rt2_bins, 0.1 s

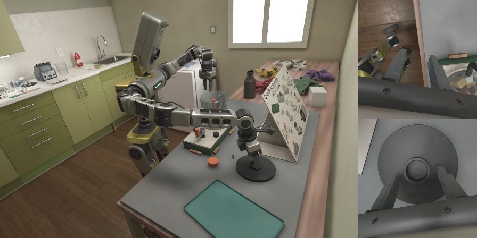R 638 -284 1005, 22 10 -97, 39 -92 0, 67. L 351 204 1128, 0 0 -100, 80 -60 0, 39. Base. Camera 620 -995 1589, -34 82 -47, 94 32 -12

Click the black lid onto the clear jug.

0 130 129 122 128 128 128 100 128 128 128 128 128 128 165 128 128 128
